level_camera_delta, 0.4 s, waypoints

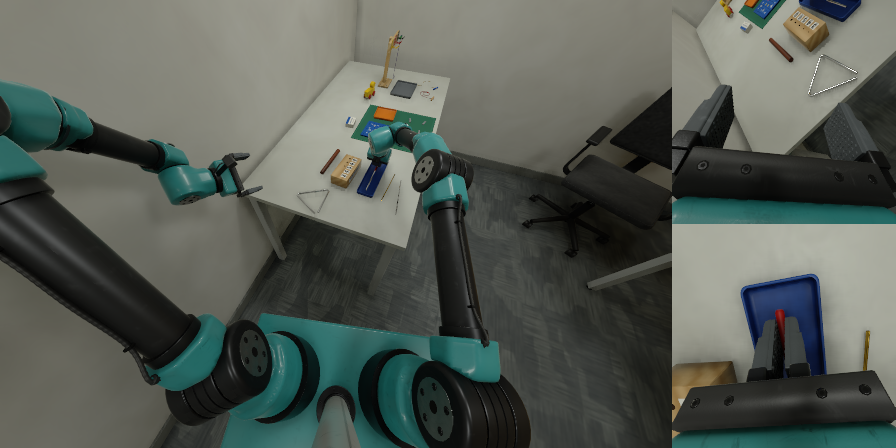R 200 713 820, 16 91 39, 91 1 -40, 7. L -267 495 518, 65 38 66, 33 64 -69, 94. Camera 748, 0 83 55, 100 0 0

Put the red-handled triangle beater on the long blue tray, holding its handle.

R500508500500501499493 L500500500
